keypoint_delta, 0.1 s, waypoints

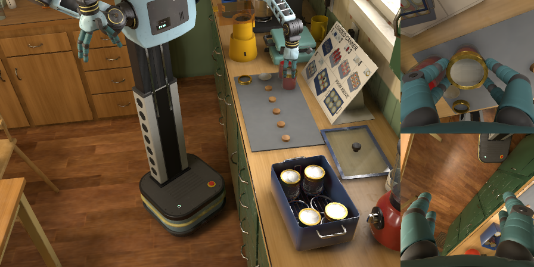R -392 672 1260, 0 100 0, 77 0 64, 112, tips 19 -66 131, 19 66 131, -19 66 131, -19 -66 131. L 337 1072 1670, 0 100 0, -26 0 -97, 56, tips 20 36 130, 19 -36 131, -19 -36 131, -19 35 131. Base. Camera 2081, -5 65 76, 100 8 0

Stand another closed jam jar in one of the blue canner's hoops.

R502500499500499501500500501 L500508501497499515504499483t499478495i500535490m500534490r500467490 B499500500
